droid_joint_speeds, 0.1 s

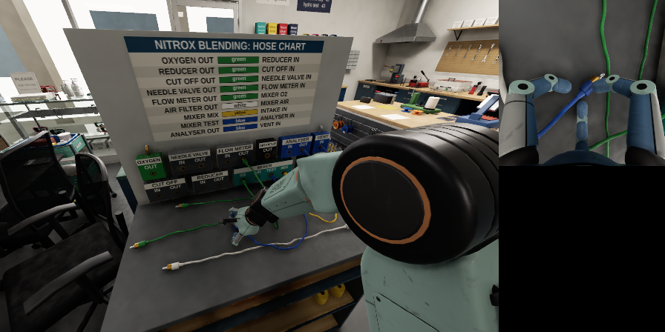R joints -4 12 117 50 15 -9, 513 89 9, 47 24 -85, 77 -58 27, 35, tips 0 -26 132, 22 13 133, -22 13 133. Torso joints 149. Base. Head -17 32. Camera 68 183 562, 81 -25 -52, -30 -95 0

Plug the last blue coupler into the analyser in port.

[0.00, 0.00, 0.00, 0.00, 0.00, 0.00, 0.80, 0.000, 0.049, 0.001, -0.055, -0.028, -0.005, 0.045, -0.028, -0.001, 0.000, 0.000, 0.000, 0.00, 0.00, 0.00]
